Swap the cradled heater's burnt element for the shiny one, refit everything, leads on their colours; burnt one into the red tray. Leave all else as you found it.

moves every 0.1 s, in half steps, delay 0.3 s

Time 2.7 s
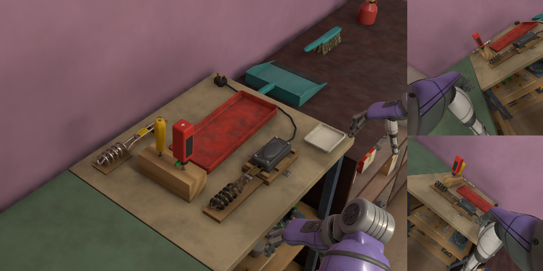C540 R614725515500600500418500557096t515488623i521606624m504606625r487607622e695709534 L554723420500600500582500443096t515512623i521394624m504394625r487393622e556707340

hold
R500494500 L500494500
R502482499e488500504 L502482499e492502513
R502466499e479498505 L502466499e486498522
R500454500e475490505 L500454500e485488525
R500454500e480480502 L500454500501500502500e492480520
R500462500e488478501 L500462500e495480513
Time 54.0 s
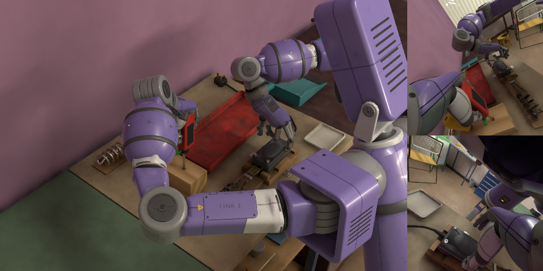C540 R555744540500600500577500437076t515501624i524592626m506592625r490540566e603692566 L493723514503600501450503414035t512476624i518427625m503425626r486433621e485699426

hold
L501498502
hold
L500498500t504454479i501525492m501517495r501502499
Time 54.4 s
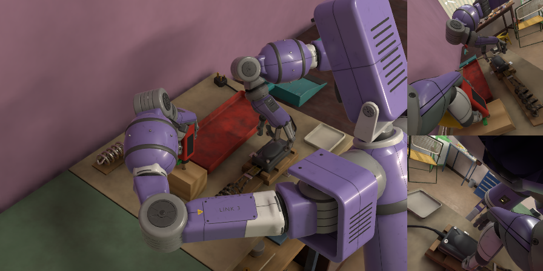C540 R554744540500600500577500437076t515501624i524592626m506592625r490540566e603692567 L493730514503600501450503414035t512476624i518427625m503425626r487433621e485702424

Lt501483496i501509499m500506499r500501500
Lt500501500i500499500m500499500r500499500
Lt501501500
L500500500t500501500i499498500m500498500r500497500
Lt500501500i499498500m500498500r500497500
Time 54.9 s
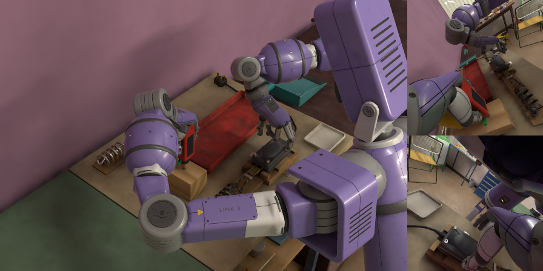C540 R555744540500600500577500437076t515501624i524592626m506592625r490540566e603692567 L493730514503600501450503414036t511477624i519427625m504425626r486433621e485702424

Lt501505499i500494500m500495499r500491500
Lt503513499i501487500m500490499r500484500
Lt504513500i502485500m500493500r501484500
Lt502506501i502492500m500497500r502491500
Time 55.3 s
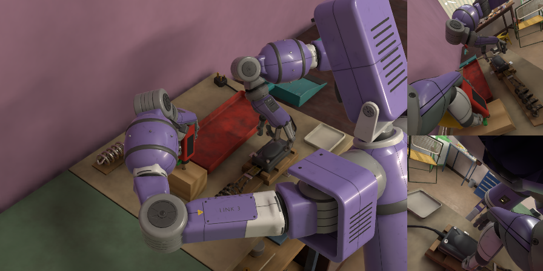C540 R555744540500600500577500437076t515501624i524592626m506592625r490540566e603692566 L493730514503600502450503414042t511480624i519424625m504422626r486431621e485702424

Lt501499501i501501500m500502500r501499500
Li501505500m500504500
L500498500i500506500
L500484500i500505500
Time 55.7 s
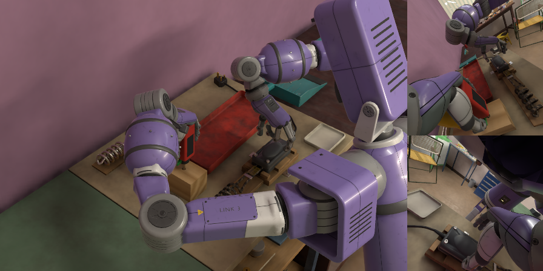C540 R555744540500600500577500437076t515501624i524592626m506592625r490540566e603692566 L493730514503600501450503414065t515492624i520410625m504414625r487415621e485702424

L500468500i500503500e498482504
L500452500
L500440500
L500434500
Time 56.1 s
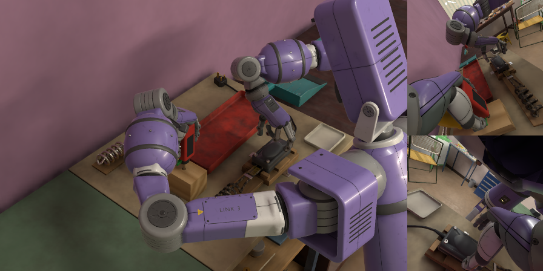C540 R555744540500600500577500437076t515501624i524592626m506592625r490540566e603692566 L493729514503600501450503414057t515489624i521416625m504418625r487417621e485702424

L500432500
L500432500
L499440496
L500462478
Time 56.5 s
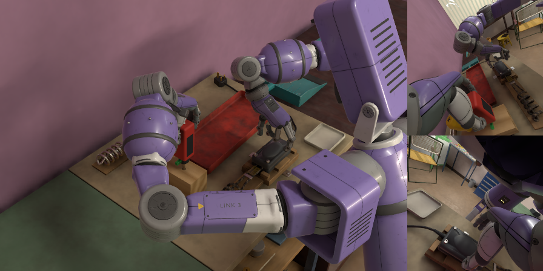C540 R555744540500600500577500437076t515501624i524592626m506592625r490540566e603692567 L493717514503600501450503414056t515489625i521418625m504418625r487417621e485697427

L497484456
L494496431
L492498408e513498413
L492502394
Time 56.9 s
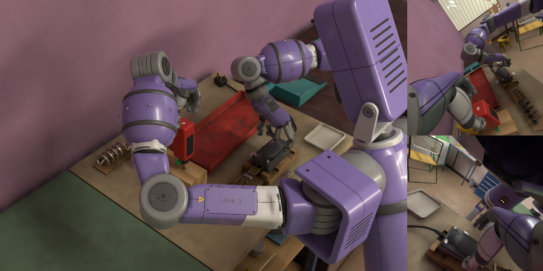C540 R555744540500600500577500437076t515501624i524592626m506592625r490540566e603693567 L493705512503600501449503414056t515489625i521418625m504418625r487417621e485693429

L490510388
L491538392498500501500
L492568408
L492586418498498501500
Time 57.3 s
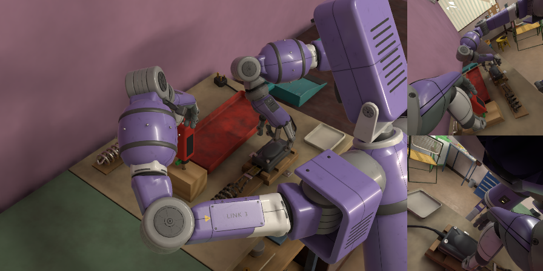C540 R555744540500600500577500437076t515501624i524592626m506592625r490540566e603692567 L492704494503600502450503414056t515489625i521418625m504418625r487417621e488693412

L494590424
L496584430499500503500
L496574437498500504500
L496560449
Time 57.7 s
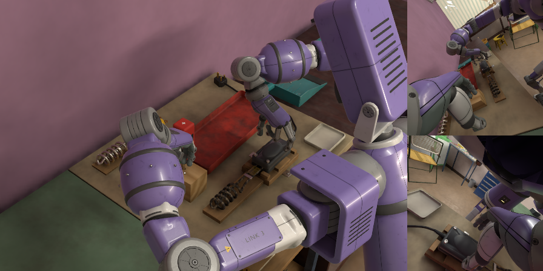C540 R555744540500600500577500437076t515501624i524592626m506592625r490540566e603692567 L491717473502600501450502413056t515489625i521418625m504418625r487417621e499695389

L497544463e526502475
L497522482e510506490
hold
L500502500
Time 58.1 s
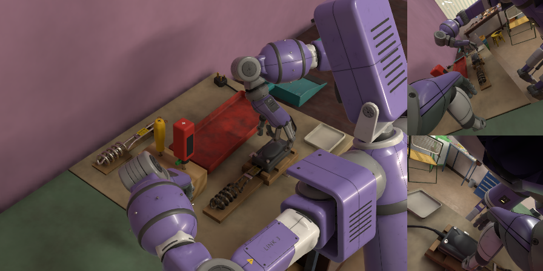C540 R555744540500600500577500437076t515501624i524592626m506592625r490540566e603692567 L490734459500600501451501413056t515489625i521418625m504418625r487417621e511692376

hold
R500504500 L500500500
R500522500500502500500
R499542498
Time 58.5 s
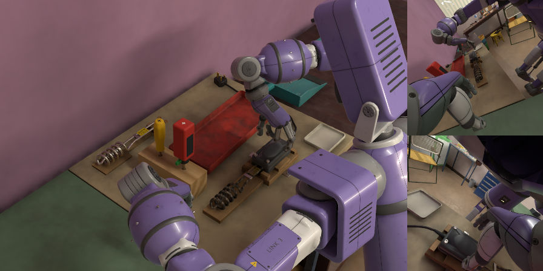C540 R555744540500600500577500437076t515501624i524592626m506592625r490540566e603692567 L490737457500600501451501413056t515489625i521418625m504418625r487417621e513692375

R498550501
R500546500e500518500
R500530500
hold
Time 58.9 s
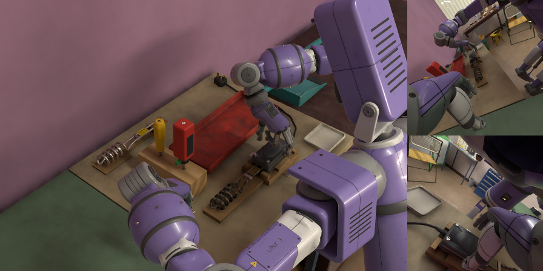C540 R554750540500600500577500436076t515501624i524592626m506592625r490540566e603695567 L490736457500600500451500413056t515489625i521418625m504418625r487417621e512692375

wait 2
Rt500505500i500496500m500495500
hold
Rt500505500m500495500
Rt500505500i500496500m501495500
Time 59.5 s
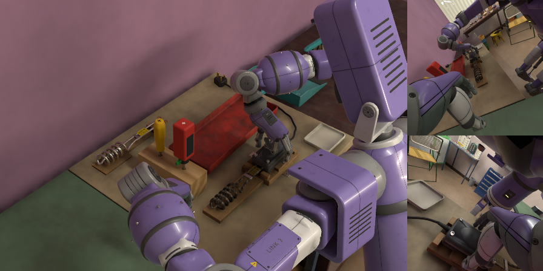C540 R554755540500600500577500436076t515501624i524592626m506592625r490540566e602698566 L490736457500600500451500413056t515489625i521418625m504418625r487417621e512693375

Rt500505500i500496500m501495500
Ri500496500m500495500
Rt500504500i500496500m500495500
Rt500504500i500496500m500499500
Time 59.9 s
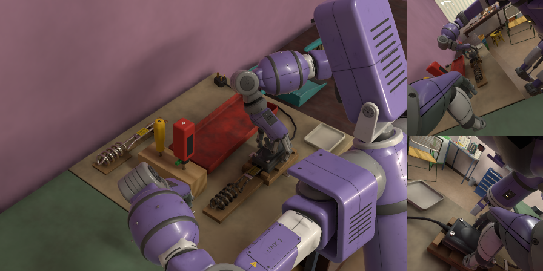C540 R554755540500600500577500436065t515507624i524588626m506587625r490540566e602698566 L490736457500600500451500413056t515489625i521418625m504418625r487417621e512693375

Rt500499500i500496500
Ri500500499m500501500
Rt500508500i500497500m500495499r500500499
Rt501518498i500494499m500491498r500500497
Rt501524497i499489500m500488498
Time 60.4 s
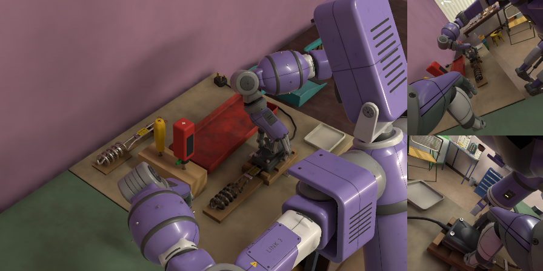C540 R554755540500600500577500436058t515510624i524583626m506583626r490540566e602698566 L490736457500600500451500413056t515489625i521418625m504418625r487417621e512693375

Rt501522497i499489499r500500497
Rt501522497i499488499m499487498r500500497
hold
Rr500500497
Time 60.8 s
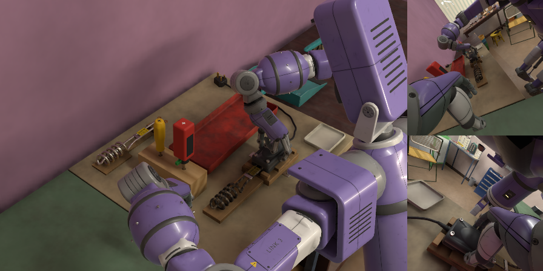C540 R554755540500600500577500436055t515512624i524582625m507582625r490540564e602698566 L490736457500600500451500413056t515489625i521418625m504418625r487417621e512693375

hold
Rr500501497
hold
hold
Rr500501498
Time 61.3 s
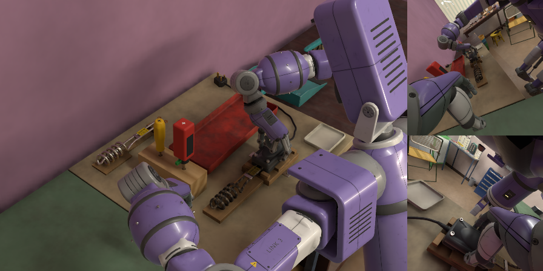C540 R554755540500600500577500436055t515512624i524581625m506581625r490540560e602698566 L490736457500600500451500413056t515489625i521418625m504418625r487417621e512693375

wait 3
R500496500
R500492500
R500490500
R500490500
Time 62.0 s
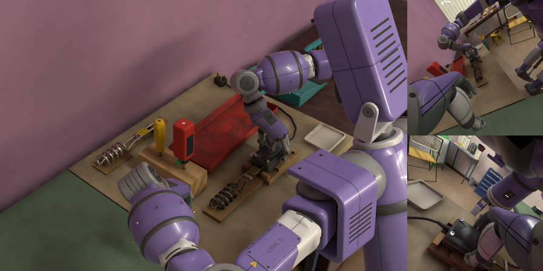C540 R554755540500600500577500436055t515512624i524581625m506581625r490542556e602698566 L490736457500600500451500413056t515489625i521418625m504418625r487417621e512693375

R500490500
R500488500
R500488500
R500490500
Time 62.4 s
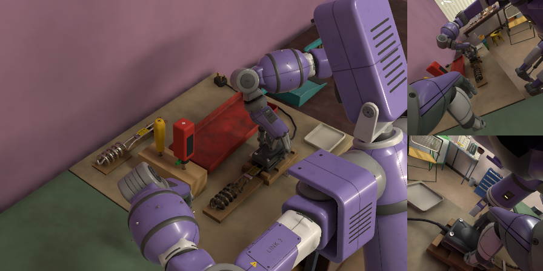C540 R554753540500600500577500436054t515512624i524581625m506581625r490542556e602697567 L490736457500600500451500413056t515489625i521418625m504418625r487417621e512693375

hold
hold
hold
R498484494
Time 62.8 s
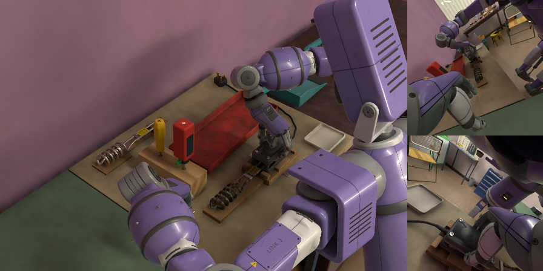C540 R554751540500600500577500436054t515512624i524581625m506581625r490542556e603696567 L490736457500600500451500413056t515489625i521418625m504418625r487417621e512693375

R495470482
R489476452
R485492425e470494484
R480498407e461494478
R479498403e459496475
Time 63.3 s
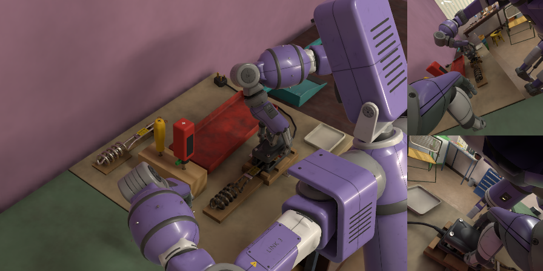C540 R554748538500600500577500436054t515512624i524581625m506581625r490542556e602695566 L490736457500600500451500413056t515489625i521418625m504418625r487417621e512693375

R479500403e452500470
R478502401e453504467
R480518404e449510462
R483536415
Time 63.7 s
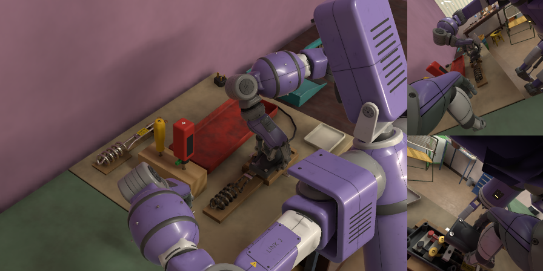C540 R550747520500600501577500436054t515512624i524581625m506581625r490542556e594694562 L490737457500600500451500413056t515489625i521418625m504418625r487417621e512693375

R487556439
R491568462
R496558483t500523497r500501499
R499544496e498520497
